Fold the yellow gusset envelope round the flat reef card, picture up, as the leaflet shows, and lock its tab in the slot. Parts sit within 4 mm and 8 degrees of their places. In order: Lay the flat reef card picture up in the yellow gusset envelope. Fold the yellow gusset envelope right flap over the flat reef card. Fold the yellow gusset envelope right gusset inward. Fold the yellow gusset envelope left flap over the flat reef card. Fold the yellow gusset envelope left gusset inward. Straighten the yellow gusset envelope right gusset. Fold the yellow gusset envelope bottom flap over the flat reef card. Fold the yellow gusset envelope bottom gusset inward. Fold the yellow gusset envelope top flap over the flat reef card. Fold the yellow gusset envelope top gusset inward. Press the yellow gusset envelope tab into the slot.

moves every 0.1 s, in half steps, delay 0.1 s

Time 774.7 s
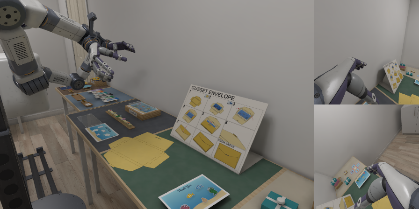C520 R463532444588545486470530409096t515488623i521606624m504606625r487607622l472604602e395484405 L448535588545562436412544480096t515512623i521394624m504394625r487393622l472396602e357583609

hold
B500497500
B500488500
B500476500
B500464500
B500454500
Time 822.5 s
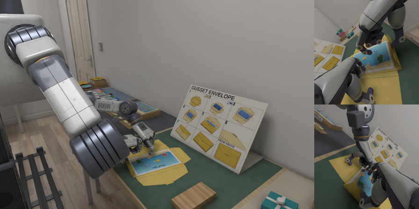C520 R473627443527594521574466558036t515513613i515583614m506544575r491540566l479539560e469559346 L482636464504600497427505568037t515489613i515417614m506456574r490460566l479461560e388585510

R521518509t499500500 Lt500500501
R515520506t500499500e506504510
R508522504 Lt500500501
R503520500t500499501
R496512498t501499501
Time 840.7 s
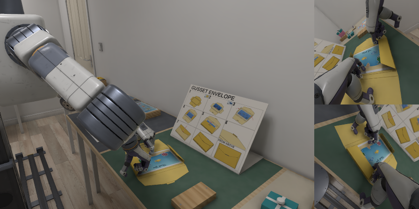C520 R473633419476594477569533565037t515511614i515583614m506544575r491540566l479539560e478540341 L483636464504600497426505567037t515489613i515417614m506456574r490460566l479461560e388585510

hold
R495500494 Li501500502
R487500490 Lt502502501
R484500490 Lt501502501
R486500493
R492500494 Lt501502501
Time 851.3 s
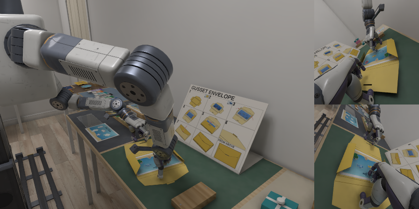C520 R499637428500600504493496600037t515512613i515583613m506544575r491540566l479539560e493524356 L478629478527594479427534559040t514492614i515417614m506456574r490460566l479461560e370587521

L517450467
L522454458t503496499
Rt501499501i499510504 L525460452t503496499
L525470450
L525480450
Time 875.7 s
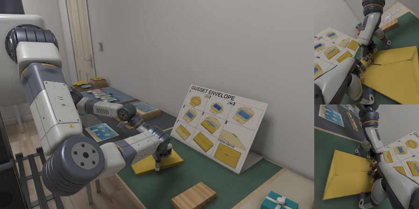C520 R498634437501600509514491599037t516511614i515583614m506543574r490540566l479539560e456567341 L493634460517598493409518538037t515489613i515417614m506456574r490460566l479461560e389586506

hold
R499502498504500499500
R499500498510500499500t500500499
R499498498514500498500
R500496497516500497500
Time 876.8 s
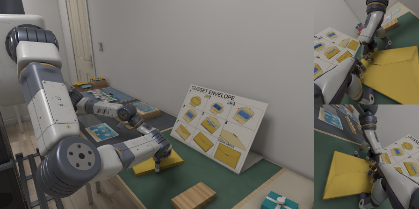C520 R498633437502599517513483598038t515510613i515583614m506543574r490540566l479539560e454566339 L494634460517598493409518538037t515489614i515417614m506456574r490460566l479461560e389586506

R504496492509500498500t500501500 L495494510495500488500t500500499
R504488486514500498500 L492484515494500484500
R503480479519500497500 L486476517494500484500
R502468462516500497500 L467466526494498490500
R501458442507498499500 L446456535
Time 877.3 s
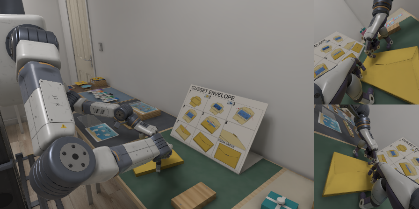C520 R499631434504596526513473596037t515511614i515583614m506543574r490540566l479539560e451564336 L492631463527596489412529537037t515489613i515417614m506456574r490460566l479461560e383588509

R500450426503496500500 L428450545500500497500
R499446422503494500500 L421444549500500497500
R501444418504494499500 L418442551499498498500
R502444419503496500500 L418444549
R500450426503496500500e464464470 L427450544499500498500
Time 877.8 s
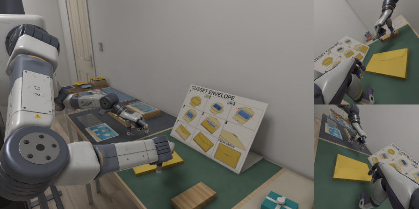C520 R499618416504595531510468594037t515511614i515583614m506543574r490540566l479539560e444552324 L474618474531594488413533536037t515489613i515417614m506456574r490460566l479461560e364588522

R501458436503496500500 L439456536
R501466449501496502500 L452464533
R502474459501498502500 L461474525
R502486477 L479486512500498500500
hold
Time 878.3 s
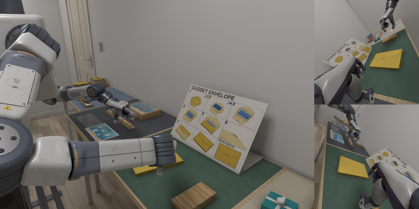C520 R500607401503594534507466594037t515511614i515583614m506543574r490540566l479539560e436546319 L459607483532594487413534535037t515489613i515417614m506456574r490460566l479461560e349582532

hold
hold
hold
L498500501
hold
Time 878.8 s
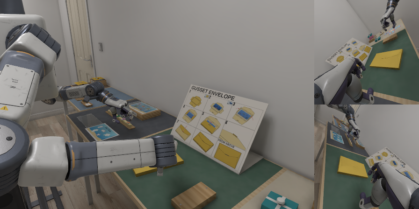C520 R500606400502594534507466594037t515511614i515583614m506543574r490540566l479539560e435546318 L458606483532594488413534535037t515489613i515417614m506456574r490460566l479461560e348582532

L500500500
hold
hold
hold
hold
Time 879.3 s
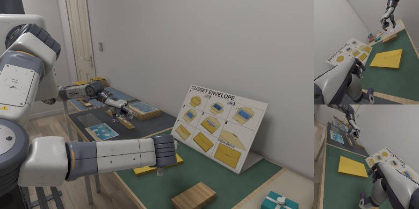C520 R500606400502594534507466594037t515511614i515583614m506543574r490540566l479539560e435546318 L458606484532594488413534535037t515489613i515417614m506456574r490460566l479461560e348582532

hold
hold
hold
hold
hold
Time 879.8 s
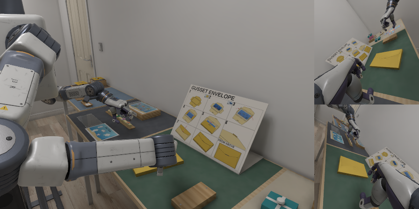C520 R500606400502594534507466594037t515511614i515583614m506543574r490540566l479539560e435546318 L458606484532594488413534535037t515489613i515417614m506456574r490460566l479461560e348582532

done
